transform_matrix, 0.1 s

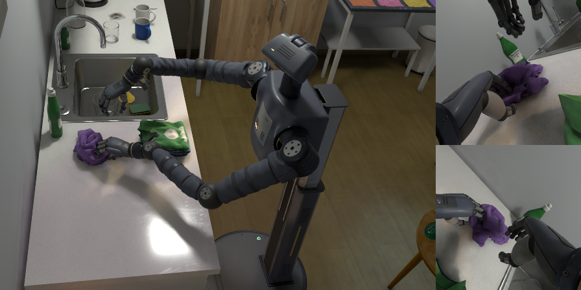R 626 -306 141, 8 2 -100, 97 23 8, 41, tips 15 19 124, 21 75 125, 4 75 125, -13 75 122, -28 77 109. L 667 -182 28, 49 -27 -83, -73 40 -56, 30, tips 15 -26 123, 21 -70 125, 4 -71 125, -13 -68 122, -28 -70 109. Base. Camera 697 1313 1434, -23 -71 -66, -97 21 11
right matrix: -0.233 0.969 0.078 0.626 0.973 0.232 0.018 -0.306 -0.001 0.080 -0.997 0.141; gripper: 0.041; thumb: 0.015 0.019 0.124; index: 0.021 0.075 0.125; middle: 0.004 0.075 0.125; ring: -0.013 0.075 0.122; little: -0.028 0.077 0.109
left matrix: -0.479 -0.726 0.493 0.667 -0.878 0.398 -0.266 -0.182 -0.003 -0.560 -0.828 0.028; gripper: 0.030; thumb: 0.015 -0.026 0.123; index: 0.021 -0.070 0.125; middle: 0.004 -0.071 0.125; ring: -0.013 -0.068 0.122; little: -0.028 -0.070 0.109
base: 0.000 0.000 0.000

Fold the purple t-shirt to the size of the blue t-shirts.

right matrix: -0.233 0.969 0.077 0.626 0.973 0.232 0.018 -0.306 -0.001 0.079 -0.997 0.141; thumb: 0.015 0.018 0.124
left matrix: -0.479 -0.726 0.492 0.667 -0.878 0.398 -0.267 -0.183 -0.002 -0.560 -0.829 0.026; gripper: 0.026; thumb: 0.015 -0.027 0.124; index: 0.021 -0.067 0.125; middle: 0.004 -0.067 0.125; ring: -0.013 -0.064 0.122; little: -0.028 -0.066 0.109
